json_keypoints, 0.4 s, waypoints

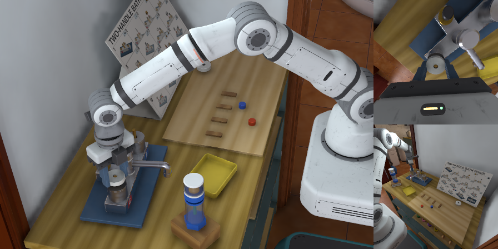R 618 336 119, 1 0 -100, -54 -84 -1, 44. Camera 106 1329 1230, 23 -72 -65, -96 -28 -3
{"arm": {"points": [617.0, 336.3, 239.1, 635.6, 363.3, 119.3, 601.2, 309.5, 118.9]}}

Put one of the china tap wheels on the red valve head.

{"arm": {"points": [617.3, 337.1, 219.1, 632.3, 359.7, 99.1, 603.3, 314.1, 99.0]}}
